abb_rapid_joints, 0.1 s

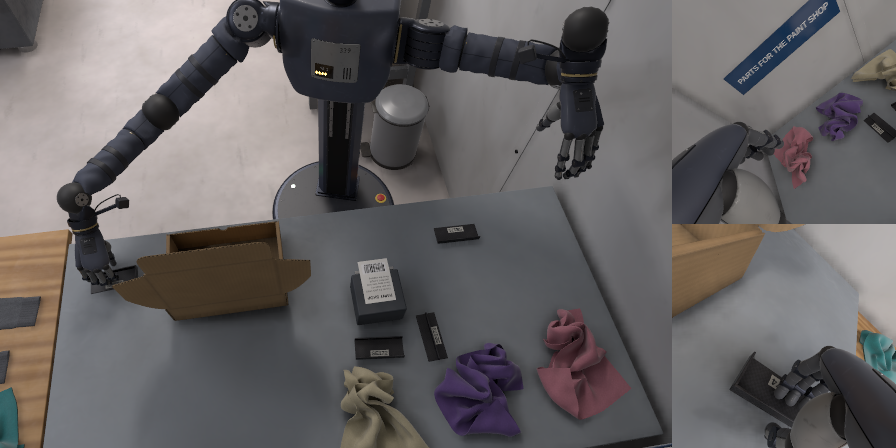R joints 49 41 -18 43 66 -65 -46, 652 -501 20, -1 0 -100, 93 37 -1, 26, tips 15 26 124, 21 67 125, 4 68 125, -12 68 122, -27 70 109. L joints 112 78 -61 99 80 -110 31, 432 474 453, 0 0 -100, -96 -29 0, 96, tips 15 12 123, 21 -106 124, 4 -106 125, -13 -107 122, -28 -104 102. Torso joints 718. Base. Camera 1086 124 1196, -49 -5 -87, -15 99 3
T_ROB_R: MoveAbsJ [49.3,41.4,-17.8,42.7,65.6,-65.4,-46.1], vmax, fine, tool0;
T_ROB_R: g_MoveTo 25.9;
T_ROB_R: Set_thumb [15.0,26.3,124.0];
T_ROB_R: Set_index [20.9,66.8,125.2];
T_ROB_R: Set_middle [4.1,67.5,125.4];
T_ROB_R: Set_ring [-12.4,68.3,121.7];
T_ROB_R: Set_little [-27.4,70.0,109.0];
T_ROB_L: MoveAbsJ [112.3,77.8,-60.8,99.1,79.8,-109.6,31.0], vmax, fine, tool0;
T_ROB_L: g_MoveTo 96.0;
T_ROB_L: Set_thumb [15.1,12.0,123.1];
T_ROB_L: Set_index [21.1,-105.7,124.2];
T_ROB_L: Set_middle [4.0,-106.2,125.3];
T_ROB_L: Set_ring [-12.5,-106.9,121.6];
T_ROB_L: Set_little [-28.1,-104.4,102.2];
Set_torso [718.1];
Set_base [0.0,0.0,0.0];

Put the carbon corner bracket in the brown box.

T_ROB_R: MoveAbsJ [49.3,41.2,-17.8,42.4,65.6,-65.2,-46.4], vmax, fine, tool0;
T_ROB_R: Set_thumb [15.1,25.9,124.0];
T_ROB_R: Set_index [20.9,66.2,125.2];
T_ROB_R: Set_middle [4.1,67.2,124.9];
T_ROB_R: Set_ring [-12.4,68.4,121.7];
T_ROB_R: Set_little [-27.3,69.4,109.0];
